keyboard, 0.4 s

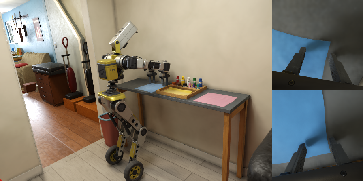R 244 575 2028, -2 100 -2, 76 3 65, 50. L 123 574 2169, -3 100 -1, 76 3 65, 50. Base. Camera 598, -3 29 96, 100 9 0

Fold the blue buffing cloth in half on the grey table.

R> f10 L> f11
